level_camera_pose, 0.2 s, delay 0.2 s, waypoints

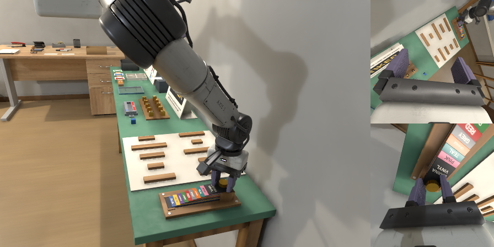R 130 428 550, 1 100 0, -85 0 52, 34. L -29 94 1048, 45 74 -50, -44 -30 -84, 94. Base. Camera 465, 3 42 91, 100 -6 0
R533607387501600500415500552034 L493523512545574450456470416094 B500500500

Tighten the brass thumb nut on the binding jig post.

R533607388500600500406500466034 L493524512546574450456470415094
